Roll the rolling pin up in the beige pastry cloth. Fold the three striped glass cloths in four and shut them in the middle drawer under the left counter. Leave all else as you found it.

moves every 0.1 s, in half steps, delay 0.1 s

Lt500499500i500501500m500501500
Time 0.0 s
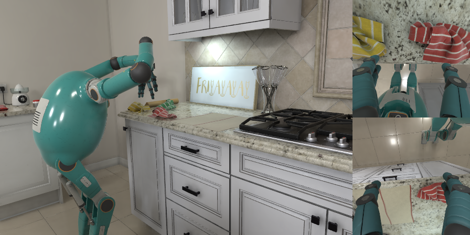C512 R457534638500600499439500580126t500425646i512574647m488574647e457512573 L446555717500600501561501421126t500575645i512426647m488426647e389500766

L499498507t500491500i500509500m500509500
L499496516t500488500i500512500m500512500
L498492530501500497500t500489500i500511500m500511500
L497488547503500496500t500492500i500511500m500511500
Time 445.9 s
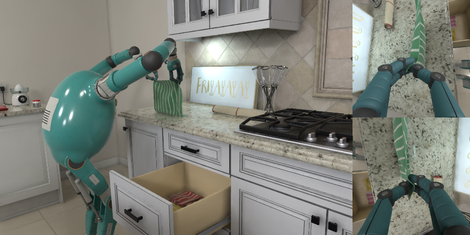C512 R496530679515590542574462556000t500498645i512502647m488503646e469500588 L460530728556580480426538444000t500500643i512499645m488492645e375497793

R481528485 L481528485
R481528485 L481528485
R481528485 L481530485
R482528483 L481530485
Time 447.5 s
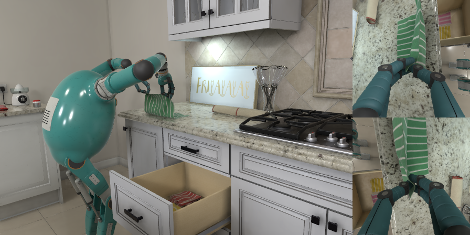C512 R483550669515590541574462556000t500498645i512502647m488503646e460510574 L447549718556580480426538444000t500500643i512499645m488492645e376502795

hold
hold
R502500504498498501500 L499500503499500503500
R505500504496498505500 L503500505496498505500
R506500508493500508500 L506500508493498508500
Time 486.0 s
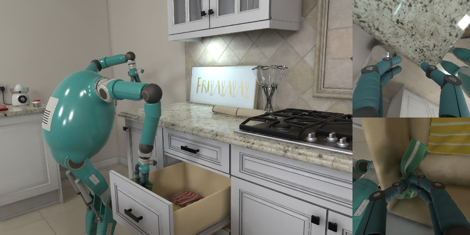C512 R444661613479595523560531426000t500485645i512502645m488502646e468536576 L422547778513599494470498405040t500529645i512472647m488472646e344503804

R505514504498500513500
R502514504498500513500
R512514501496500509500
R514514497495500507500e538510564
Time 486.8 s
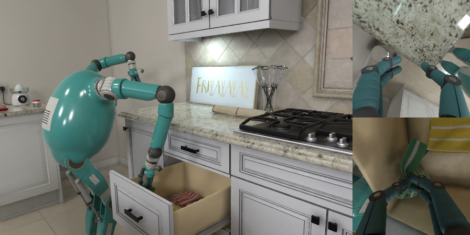C512 R447667614465591520554538425000t500485645i512502645m488502646e482541597 L422547778513599494470499405040t500529645i512472647m488472646e344503804

R519528481501502511500e506530520
R522528473503502510500
R523526470502500508500
R523524470503500505500
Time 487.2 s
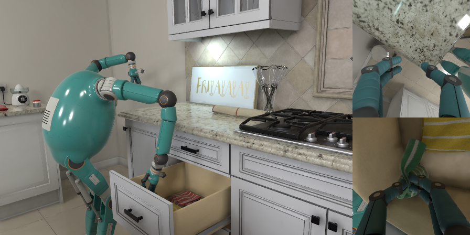C512 R451672610459589522551542425000t500485645i512502645m488502646e484547602 L422547778513599494470498405040t500529645i512472647m488472646e344503804

R521524471503502501500
R521520471502502499500
R520516474
R516512478502500499500
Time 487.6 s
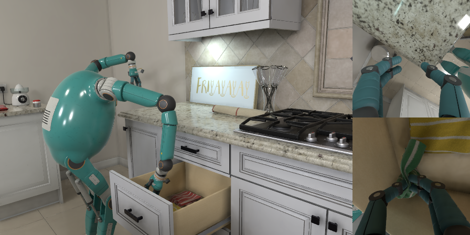C512 R456677603458587524550544425000t500485645i512502645m488502646e482553602 L422547778513599494470498405040t500529645i512472647m488472646e344503804

R510508485
hold
hold
R500500500
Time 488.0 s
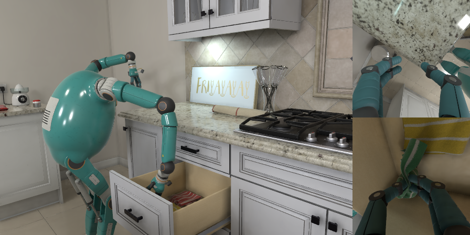C512 R458678600458587524550545426000t500485645i512502645m488502646e481555601 L422547778513599494470498405040t500529645i512472647m488472646e344503804

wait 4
R503504496
R503510492501500497500
R503516489502500495500
R506520486503500492500
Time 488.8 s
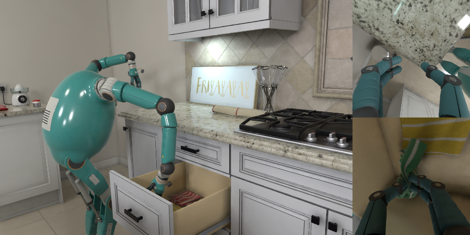C512 R458679599459588524550544426000t500485645i512502645m488502646e481556601 L422547778513599494470498405040t500529645i512472647m488472646e344503804

R506524481502500490500
R504526482502500490500
R504526482502500490500
R501526481499500489500
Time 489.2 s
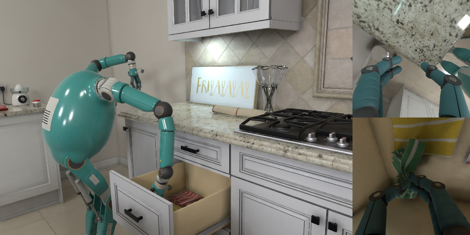C512 R460685595465590526554542427000t500485645i512502645m488502646e478560597 L422547778513599494470498405040t500529645i512472647m488472646e344503804

R501526481499500489500
R501526481499500489500
R501526481499500489500
R501526484498500488500
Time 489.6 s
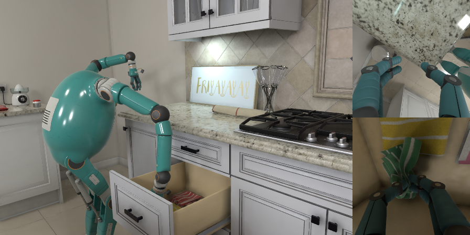C512 R461690591471593525557537426000t500485645i512502645m488502646e474565594 L422547778513599494470498405040t500529645i512472647m488472646e344503804

R500528487498500488500
R498526488499500489500
R500520491498500492500
R499512494497500495500
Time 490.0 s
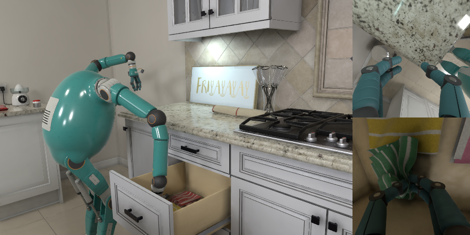C512 R461696588479595523560531426000t500485645i512502645m488502646e470569591 L422547778513599494470498405040t500529645i512472647m488472646e344503804

R501506497498500496500
hold
hold
R504500498
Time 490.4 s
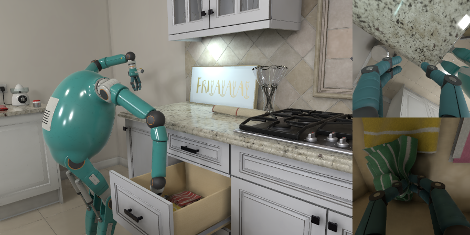C512 R461698587481596522560529426000t500485645i512502645m488502646e469570590 L422547778513599494470498405040t500529645i512472647m488472646e344503804

R504498495t500514494i500494497m500493496
R504496495499500498500t500502498i500509500m500508499
R504496495t500493500i500519501m500519500
R503498496t500491501i500520501m500520501
